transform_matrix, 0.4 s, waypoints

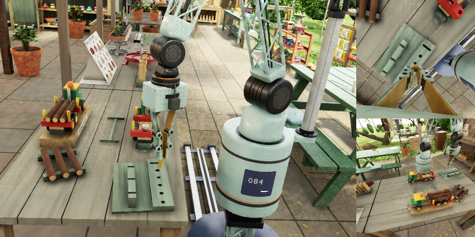R 271 -391 123, 3 0 -100, -61 79 -2, 10. Base. Camera 1236 -369 667, -92 2 -40, -1 100 7
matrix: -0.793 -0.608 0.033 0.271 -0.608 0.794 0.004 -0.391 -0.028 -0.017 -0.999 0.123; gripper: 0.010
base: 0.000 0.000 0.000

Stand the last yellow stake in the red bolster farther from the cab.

matrix: -0.821 -0.571 -0.003 0.123 -0.571 0.821 0.006 -0.411 0.000 0.006 -1.000 0.147; gripper: 0.000
